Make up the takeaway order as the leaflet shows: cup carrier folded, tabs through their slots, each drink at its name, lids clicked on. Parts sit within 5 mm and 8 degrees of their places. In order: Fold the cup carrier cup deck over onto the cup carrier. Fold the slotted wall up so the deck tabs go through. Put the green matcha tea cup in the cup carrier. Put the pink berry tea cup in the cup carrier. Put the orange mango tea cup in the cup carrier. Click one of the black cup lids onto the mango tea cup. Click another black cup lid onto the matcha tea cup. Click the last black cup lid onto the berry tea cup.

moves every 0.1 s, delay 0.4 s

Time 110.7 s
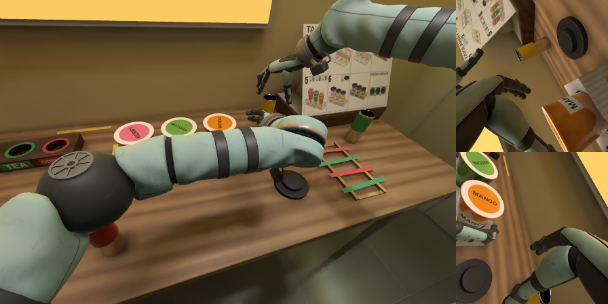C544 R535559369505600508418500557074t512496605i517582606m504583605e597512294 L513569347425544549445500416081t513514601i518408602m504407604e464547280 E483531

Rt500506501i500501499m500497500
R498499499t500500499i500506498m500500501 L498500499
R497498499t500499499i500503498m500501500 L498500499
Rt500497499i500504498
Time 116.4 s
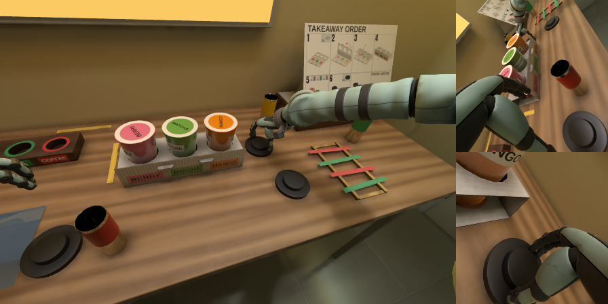C544 R535601370501600500440500580063t513502605i518577605m504578605e593523303 L419563284500600500431500427081t513514601i518408602m504407604e370555214 E483531

Rm500495500
Rt500499500i500496500m500495500
Rm500495500
Ri500501500m500495500
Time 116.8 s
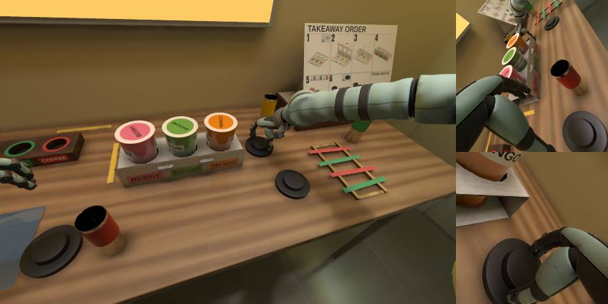C544 R535601370500600500440500580059t513503605i518573605m504576605e593523303 L419563284500600500431500427081t513514601i518408602m504407604e370555214 E483531

Rm500495500
Rt500499500m500495500
Rt500502500i500498500m499500500
Rt500506500i499496500m499500500
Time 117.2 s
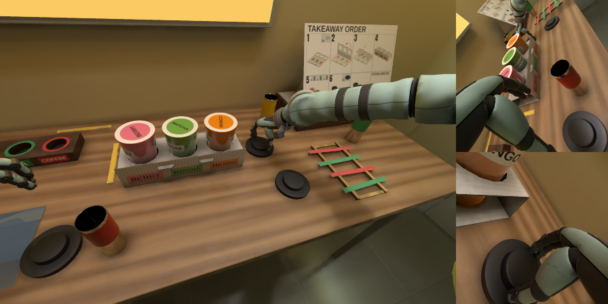C544 R535601370500600500440500580054t513503605i518570606m504569605e593523303 L419563284500600500431500427081t513514601i518408602m504407604e370555214 E483531

Rm500501500
Ri500496499m500498499
Rt500505500m501497499
Rm500496500
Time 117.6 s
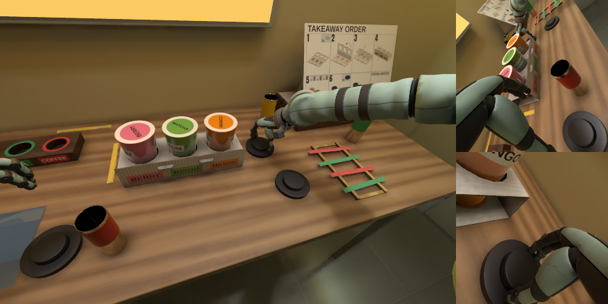C544 R535601370500600500440500580054t513502605i518571606m503567605e593523303 L419563284500600500431500427081t513514601i518408602m504407604e370555214 E483531

Ri500497500m500497500
R500488499
R500469499
R500456498
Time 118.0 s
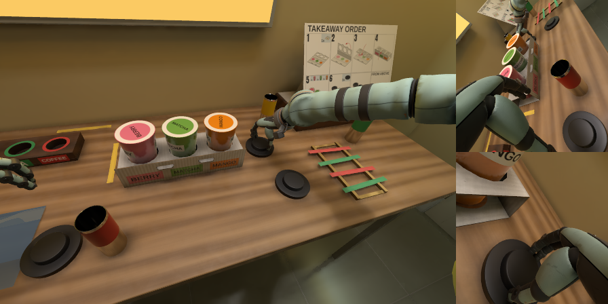C544 R535601370500600500440500580051t513504605i518569605m503567605e593523303 L419563284500600500431500427081t513514601i518408602m504407604e370555214 E483531

R500452498
R500452498t500506500i500497500m500497500
R500452499e499485493
R499453499500501500500
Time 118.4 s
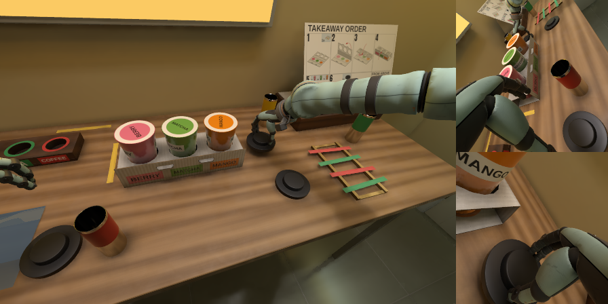C544 R535593370501600500440500580050t513504605i518568605m503566605e595521301 L419563284500600500431500427081t513514601i518408602m504407604e370555213 E483531

R496453498500502500500
R487459495500503500500
R472469491500503500500
R460482487500504500500e473481505
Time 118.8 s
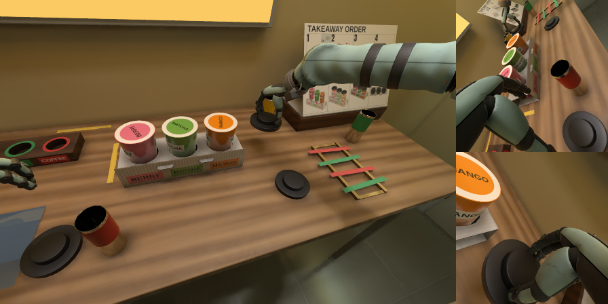C544 R535572370500600501440500580050t513505605i518568605m503566605e597516297 L419563284500600500431500427081t513514601i518408602m504407604e370555214 E483531

R454493486500505500500
R463498488500504500500
R483500493500502500500
Rt500506500i500496500m500496499
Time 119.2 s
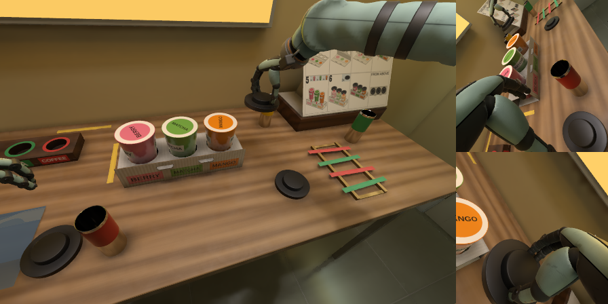C544 R526557367500600500444500583049t513505605i518568605m503566606e593509296 L419563284500600500431500427081t513514601i518408602m504407604e370555214 E483531

hold
hold
hold
hold
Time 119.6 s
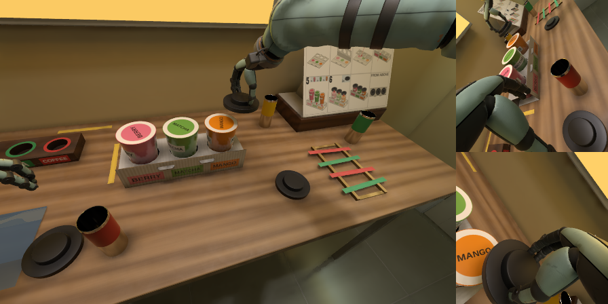C544 R514557364501600500448500585049t513505605i518568605m503566606e584504297 L419564284500600500431500427081t513514601i518408602m504407604e370555214 E483531

R488504490504500502500
R477510481507500504500
R474513477508500505500
R475512478507500505500
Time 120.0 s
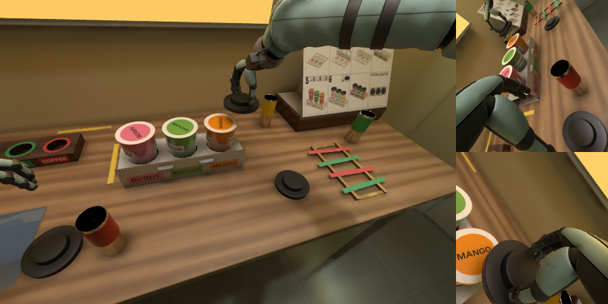C544 R514557364501600500448500585048t513505605i518567605m503565605e583504297 L419564284500600500431500427081t513514601i518408602m504407604e370555214 E483531

R485511486504500503500
R496510495e494500502
R501508499
R501504500
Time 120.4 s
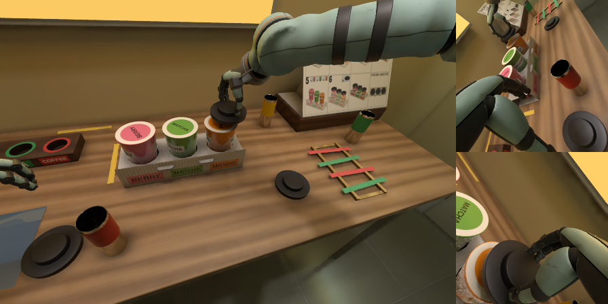C544 R504562357495599510448489585048t513505605i518567605m503565605e582502297 L419564284500600500431500427081t513514601i518408602m504407604e370555214 E483531

R499501502
R497499505
R498500505497500498500
R499502503494500496500
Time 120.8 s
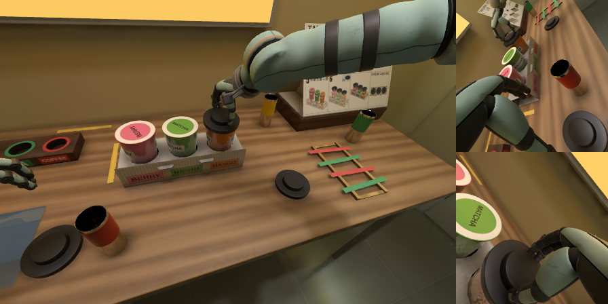C544 R502566355494599512448486585049t513504604i518567605m503565605e579501297 L419563284500600500431500427081t513514601i518408602m504407604e370555214 E483531

R499502501493500496500
R499502500493500497500
R501502499496500498500
R502503497498500499500
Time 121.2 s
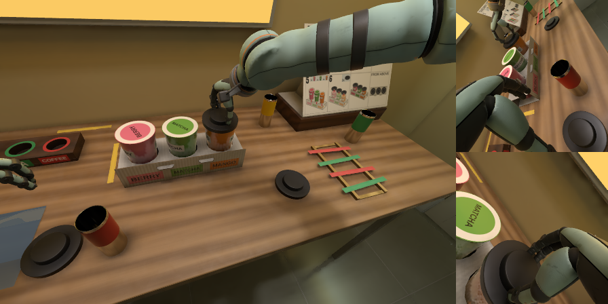C544 R500567357496600509448490585050t512504604i518567605m503565605e577501298 L419563284500600500431500427081t513514601i518408602m504407604e370555214 E483531

R502504497
R502505498
R502508499
R501510499
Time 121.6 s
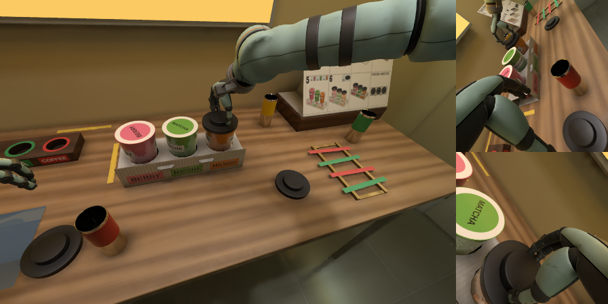C544 R500568357500600501448499585050t512503604i518567605m503565605e574502300 L419563284500600500431500427081t513514601i518408602m504407604e370555214 E483531

hold
hold
hold
R501504499t501504500i500498500m500499500e496498500
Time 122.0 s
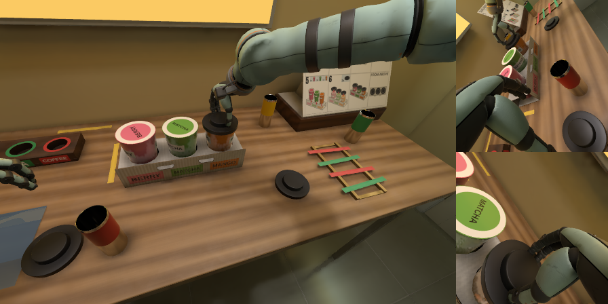C543 R500569357499600501448499585050t512504604i518568605m503565605e574503301 L419563284500600500431500427081t513514601i518408602m504407604e370555214 E483531

R501500499t500501500i500501500m500500501
R501499499t500499500m500501500
Rt500498500i500502500m500502500
Rt500498500i500503500m500503500 L501498498
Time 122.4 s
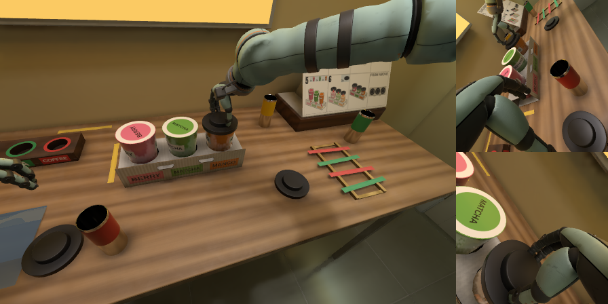C543 R500569357499600501448499585050t512504604i518568605m503566605e574503301 L419564284500600500431500427081t513514601i518408602m504407604e370556215 E483531

Rt500497500i500504500m500503500
Rt501496500i500509500m500511500
Rt501499500i500510500m501513500
Rt501501500i500506500m501512500
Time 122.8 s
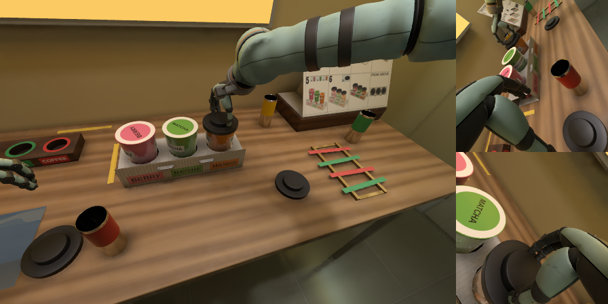C544 R500569357500600500448500585054t511502604i518569605m502567605e574502300 L419564284500600500431500427081t513514601i518408602m504407604e370555214 E483531

Ri500501500m502508500
Ri500498500
R502499500t500501500m501502500
Rm500500501
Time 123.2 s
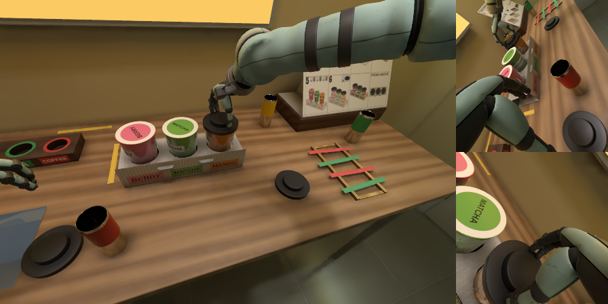C544 R500569356500600500448500585067t512499604i518579605m503578605e574502300 L419564284500600500431500427081t513514601i518408602m504407604e370555214 E483531

Rm500498500
Rm499496500
Rm499495500
R501489498t500496500i500505500m499499500
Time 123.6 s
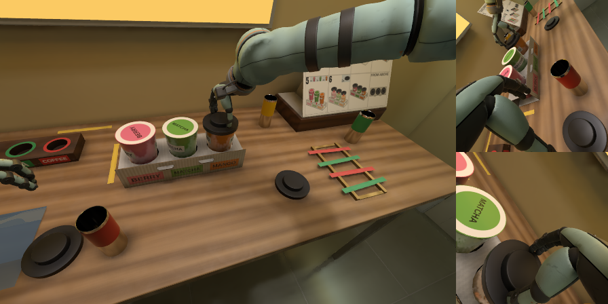C544 R501569357500600500448500585067t512500604i518578605m504583605e574502300 L419564284500600500431500427081t513514601i518408602m504407604e370555214 E483531

R503471498500499500500i500506500
R513465493500496500500i500503500
R530475486500493500500m500501500
R543487481500492500500
R548494479500490500500
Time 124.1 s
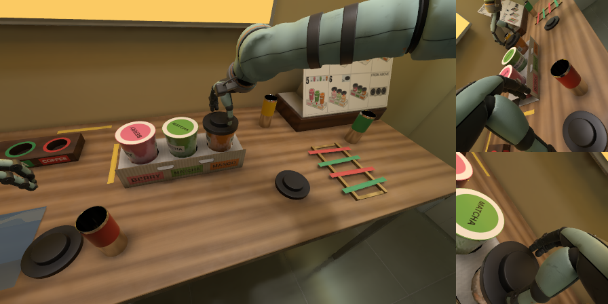C544 R501566356500600500448500585069t512499604i518580605m503580605e574502299 L419564284500600500431500427081t513514601i518408602m504407604e370555214 E483531

R549498478500489500500
R549499477499489499500
R549499477499489499500
R549499477499489499500
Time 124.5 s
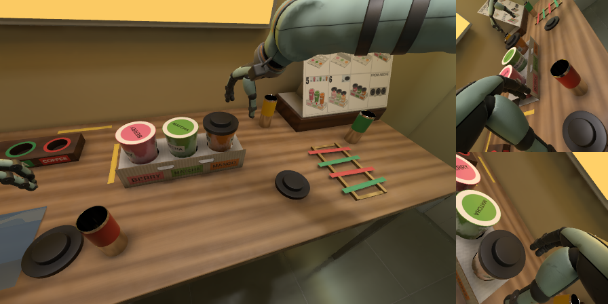C544 R514557351500600501439499579072t512497604i518582605m503581605e588502294 L419564284500600500431500427081t513514601i518408602m504407604e370555214 E483531

R547503478499490499500
R545510480499492500500
R537521483499493500500
R525534488500493499500
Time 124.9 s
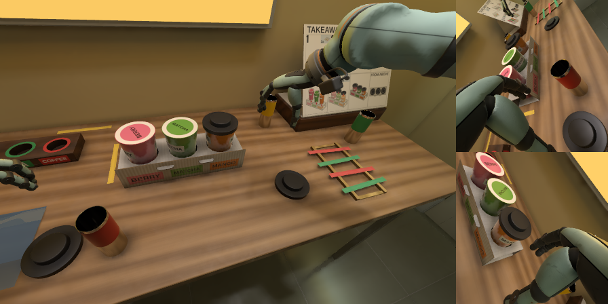C544 R535557341500600501427499568072t512497604i518582605m503581605e609512283 L419564284500600500431500427081t513514601i518408602m504407604e370556214 E483531

R514541493500495499500
R506543497499497499500
R502544498
R500544499
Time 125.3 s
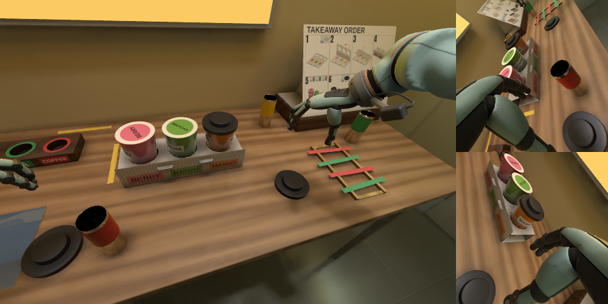C543 R552564334499600501419499559072t512497604i518582605m503581605e622524270 L419564284500600500431500427081t513514601i518408602m504407604e369556214 E483531

R500534499
R500515498
hold
hold
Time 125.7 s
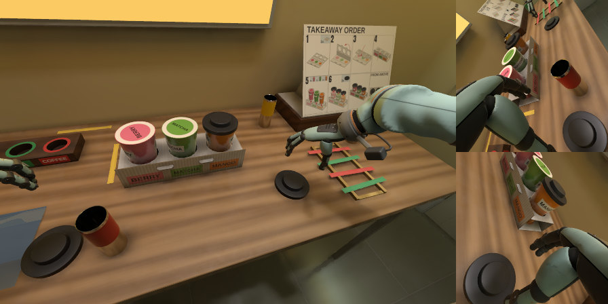C544 R555584333501600500417501555072t512497604i518582605m503581605e624527268 L419564284500600500431500427081t513514601i518408602m504407604e370556214 E483531

R500498499
hold
hold
R499498499
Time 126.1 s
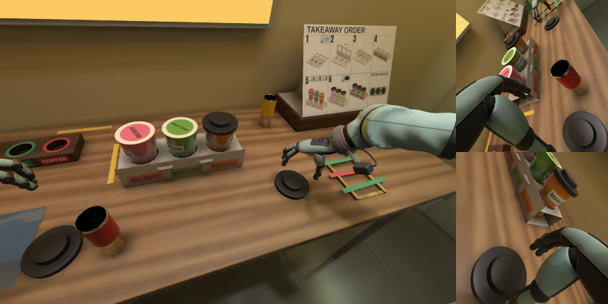C544 R555590332501600500417501555072t512497604i518582605m503581605e623527270 L419564284500600500431500427081t513514601i518408602m504407604e370556214 E483531

R499498499
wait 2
R499510498t500505500i500495500m500496500
R498520497t500506501i500497500m500498500
R499520498t500503500m500498500
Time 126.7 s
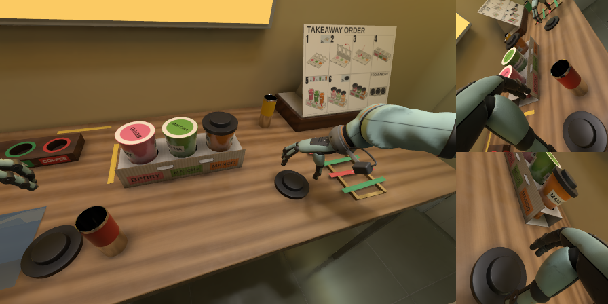C544 R554590333501600500417501555072t512497604i518582605m503581605e623527270 L419564284500600500431500427081t513514601i518408602m504407604e370556214 E483531

R500514498t500503500i500499500m500499500
R500511498t500506500i500496500m500498500
R500508499t501500500i500499500
R500504499t500498500
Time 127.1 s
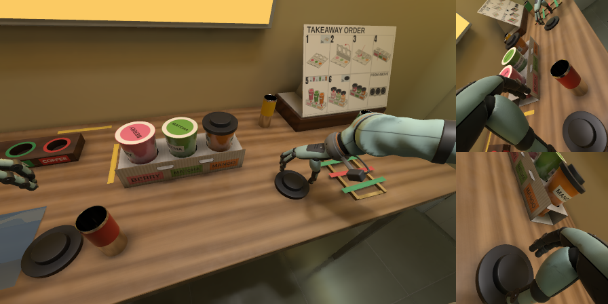C544 R554596332501600500417501555065t512501605i518578605m503579605e623527272 L419564284500600500431500427081t513514601i518408602m504407604e370556214 E483531

hold
hold
hold
Rt500503500i500497500m500497500
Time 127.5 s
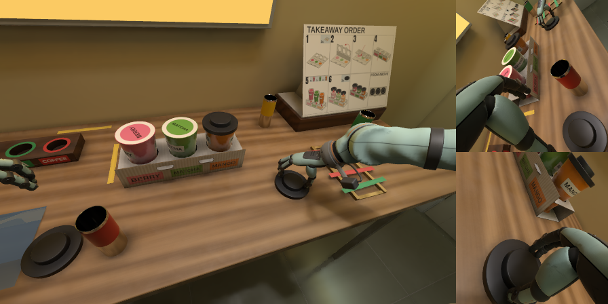C544 R554601332501600500417501555061t513504605i518576605m503577605e622527274 L419564284500600500431500427081t513514601i518408602m504407604e370556214 E483531

Rt500505500i500495500m500495500
Rt500505500m500495500
Rt500505500i500495500m500495500
Rt500505500i500495500m500495500
Rt500499500i499500500m500495500
Rt500499500i500501500m500495500
Rt500504500i500498500m501500500
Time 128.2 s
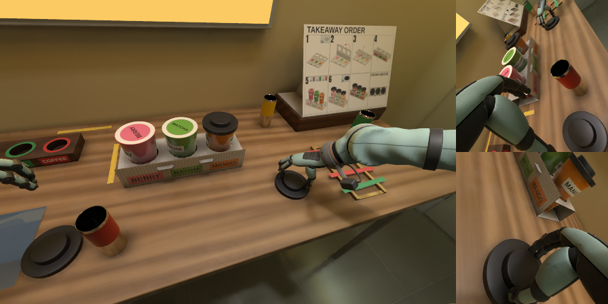C544 R554601332501600500417501555055t513505604i518573605m503573605e622527274 L419564284500600500431500427081t513514601i518408602m504407604e370556214 E483531

Rt500509500i500496500m500501500
hold
Rt500506500i500496500m500498500
hold
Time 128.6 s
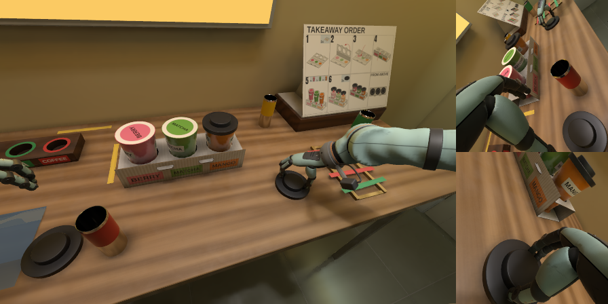C544 R554601332501600500417501555053t513505604i518572605m503568605e622527274 L419564284500600500431500427081t513514601i518408602m504407604e370556214 E483531

hold
R500478499
R500458499
R501451499
R500451499
R500451499
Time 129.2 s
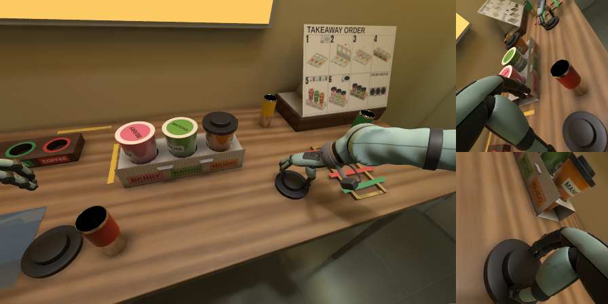C544 R554601332501600500417501555050t512508605i518571605m504570605e622527274 L419564284500600500431500427081t513514601i518408602m504407604e370556214 E483531

R499452499
R495452500500502500500
R489455503500504500500t501506500i500496500m500498500
R475466508500505500500
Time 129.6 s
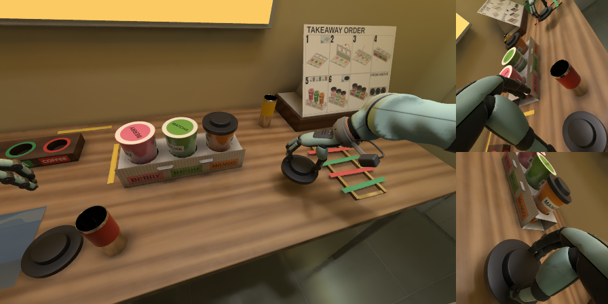C543 R554582332501600500417500555049t512508605i518570605m504569605e624527269 L419564284500600500431500427081t513514601i518408602m504407604e370556214 E483531

R462479514500506500500
R455490517500507500500
R452497517501509501500e466478533
R451500517501509501500
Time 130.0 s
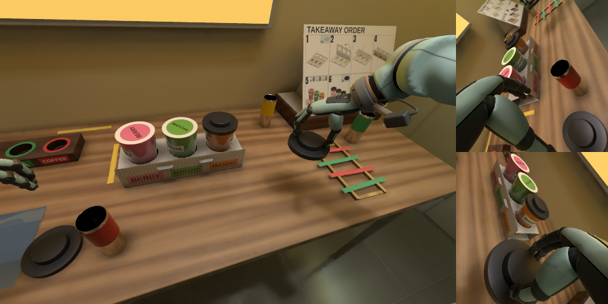C544 R551562333501600500418500558049t513508605i518570605m504569606e623524270 L419564284500600500431500427081t513514601i518408602m504407604e370556214 E483531

R452499517501509500500
R452500517501510500500
R451500517501510501500
R451501517501509501500e449487522
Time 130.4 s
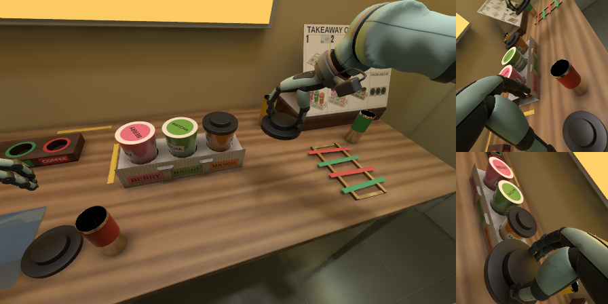C544 R533556340501600499425501566048t513508605i518570606m504569606e611515283 L419564284500600500431500427081t513514601i518408602m504407604e370556214 E483531

R452501518501509501500
R452500518501509501500
R455499516501509501500
R473500509
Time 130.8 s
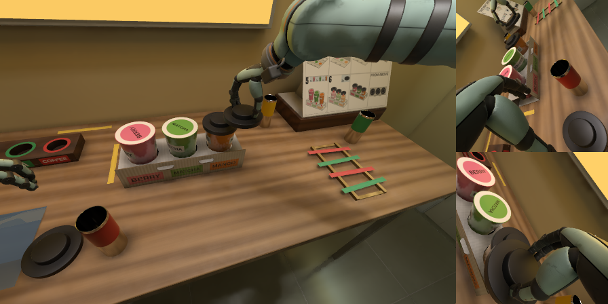C544 R511556348501600499435501576048t513508605i518570606m504569606e592508296 L419564284500600500431500427081t513514601i518408602m504407604e370556214 E483531

R492500503501502500500
hold
R503499500501500501500
hold
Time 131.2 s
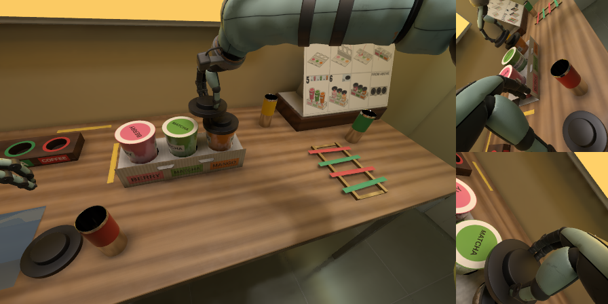C544 R490556355501600499446501584048t513509605i518570606m504569606e569504302 L419563284500600500431500427081t513514601i518408602m504407604e370555214 E483531

R501499499
R500500497501500500500
R491505489503500502500m500497499
R481510481506500504500
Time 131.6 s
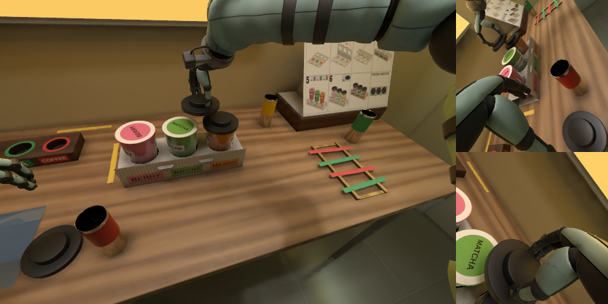C544 R488556356500600500448500585048t513509605i518570606m504569606e567504303 L419563284500600500431500427081t513514601i518408602m504407604e370555214 E483531

R476512477508500505500
R477512477508500505500e484493497
R486511485
R496509494
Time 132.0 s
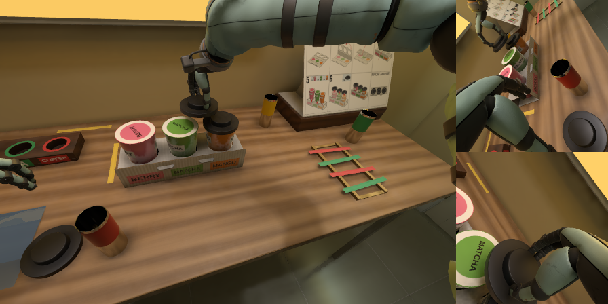C544 R486558354499600502448498585048t513509605i518570606m504568606e566503302 L419563284500600500431500427081t513514601i518408602m504407604e370555214 E483531

R502508499
R502505501
R500501503
R498499505
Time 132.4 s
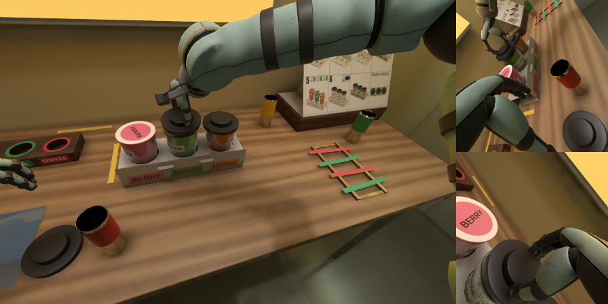C544 R477564347493599512448486585048t513508605i518570606m504568605e561501301 L419564284500600500431500427081t513514601i518408602m504407604e370555214 E483531

R498500505497500498500
R499502503494500496500t500507500m500499500
R500502502493500496500
R500502501494500496500
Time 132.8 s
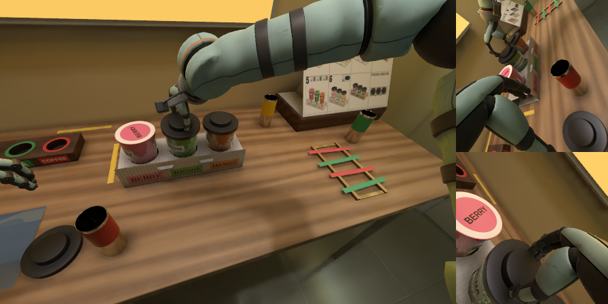C544 R476566347493599512448486585050t513507605i518570606m504568605e560502302 L419564284500600500431500427081t513514601i518408602m504407604e370555214 E483531

R501502499496500497500
R502502497498500499500
R503504498
R502506499
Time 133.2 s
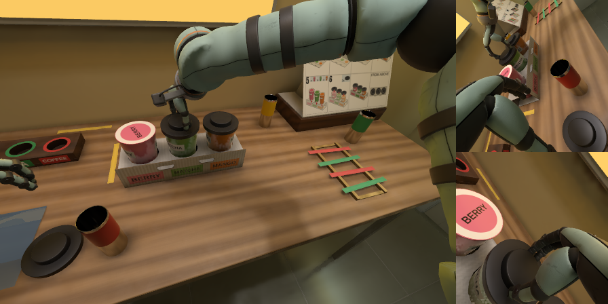C544 R476568349498600504448495585050t513507605i518570606m504569605e557504304 L419564284500600500431500427081t513514601i518408602m504407604e370555214 E483531

R502508499
R502509499
R502509500
hold
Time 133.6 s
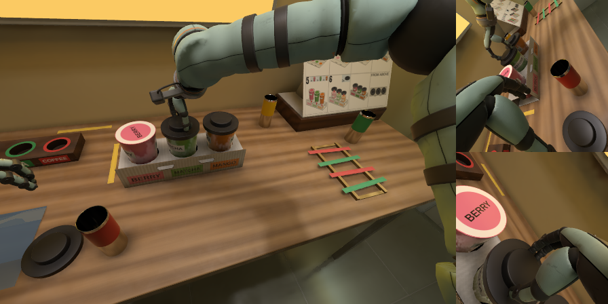C544 R476569349500600500448500585051t513507605i518571606m504569605e556505304 L419564284500600500431500427081t513514601i518408602m504407604e370555214 E483531

hold
R501504500t500504500i500497500m500498500
R500499500t500501500i500501500m500500501
R500498500t500499500m500501500
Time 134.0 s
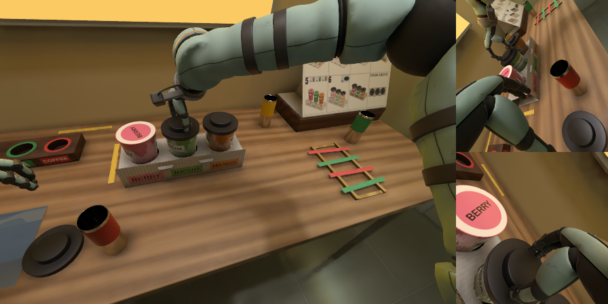C543 R475569349500600501448499585051t512507605i518571605m503570605e556505305 L419564284500600500431500427081t513514601i518408602m504407604e370556215 E483531

Rt500499500i500502500m500503500
Rt500498500i500503500m500503500
Rt500498500i500504500m500504500
Rt501495500i500504500m500506500
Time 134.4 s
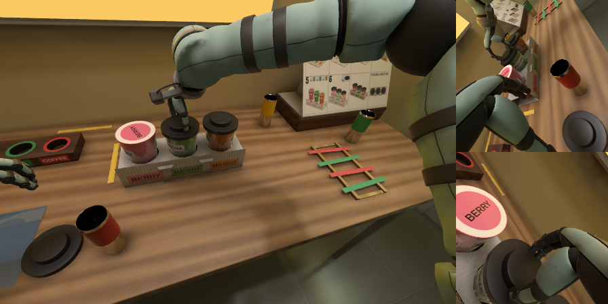C544 R475569349501600500448500585052t512506604i518572605m503569605e556505304 L419564284500600500431500427081t513514601i518408602m504407604e370556214 E483531

Rt501496500i500503500
Rt500498500
hold
R503498499
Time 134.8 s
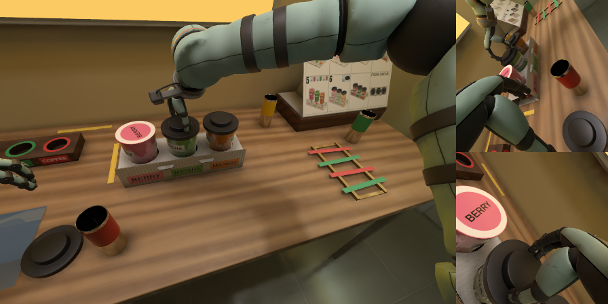C544 R475569348501600500448500585058t512503604i518575605m503573605e556505304 L419563284500600500431500427081t513514601i518408602m504407604e370555214 E483531

hold
R502499499
hold
hold
hold
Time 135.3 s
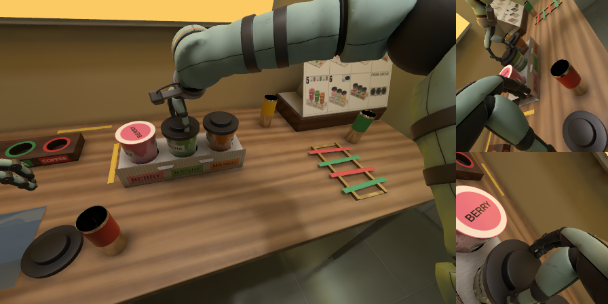C544 R476569348501600500448500585064t513501604i518577605m503577605e556505304 L419564284500600500431500427081t513514601i518408602m504407604e370555214 E483531

R502480499 L501515499t500495502i500505502m500506501
R502460499e501488492 L501532499t500489503i500510503m500511501e502528496
R501452498e500486490 L501538499t500497501i500501500m500501500e504534496
R500449498e498487491 L501539499t500492502i500504502m500503501e505533495
R501448499e496489491 L501538499t500501501i500504501m500504501e507531493
R501451499e495490492 L501535499t500496501e508529494
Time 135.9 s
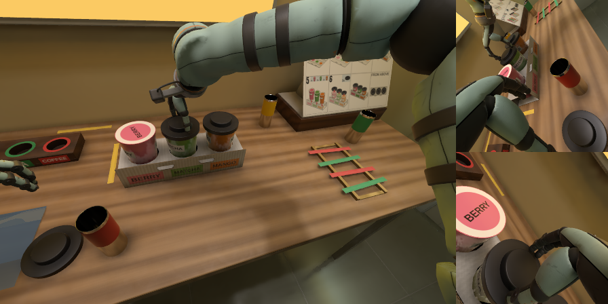C544 R476566348501600500448500585064t512501604i518577605m503577605e557504303 L419566284500600500431500427081t513513602i518409603m504408604e370557213 E483531

R502469499 L502521499t500497501i500508500m500506500
Li500500499m500501500
R501498500 Lt500494501i500501500m500501500
Lt500499500i500497500m500499500
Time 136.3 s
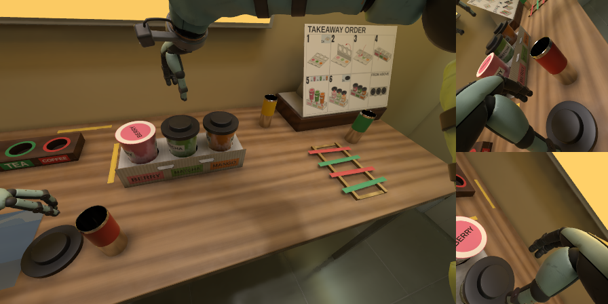C544 R476544348501600500448500585064t512501604i518577605m503577605e557497299 L419584284500600500431500427078t513506604i518415605m504415605e372571210 E483531

Li500499500
hold
hold
L502498500
